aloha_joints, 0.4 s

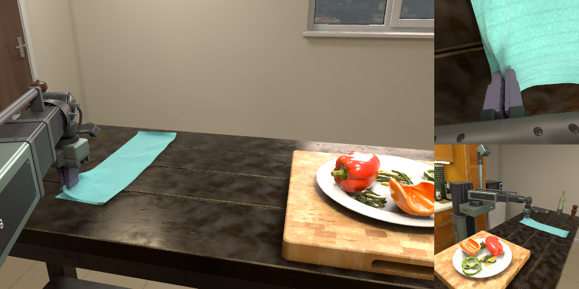R joints -22 91 86 1 -90 22, 585 221 34, 0 2 -100, 0 -100 -2, 3. Torso joints 687. Base. Camera -111 -317 453, 90 22 -38, 24 -97 -1
[-0.387, 0.091, 0.086, 0.014, -1.563, 0.388, 0.03, 0.687, 0.000, 0.000, 0.000]

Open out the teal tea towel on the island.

[-0.299, 0.082, 0.077, 0.248, -1.494, 0.290, 0.04, 0.688, 0.000, 0.000, 0.000]
